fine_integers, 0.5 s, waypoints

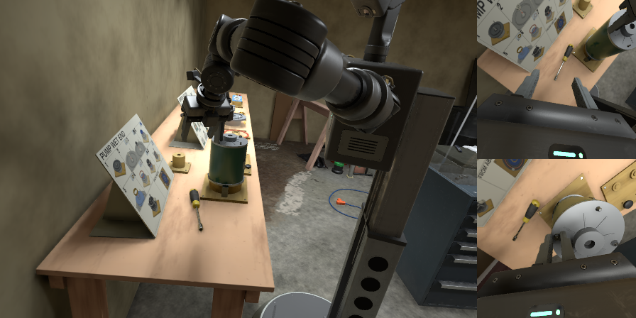R 506 17 218, 0 0 -100, -13 -99 0, 16. L 476 284 318, 35 -35 -87, -71 -71 0, 65. Base. Camera 179 981 575, 23 -89 -39, -95 -29 10
50635,1678,21815,31335,-2067,-77,1625,47563,28408,31753,26402,-10910,7061,6471,0,0,0

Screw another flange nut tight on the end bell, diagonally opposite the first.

50659,1643,21880,27125,15944,-25,1625,47586,28393,31802,26402,-10910,7067,6471,9,1,-4
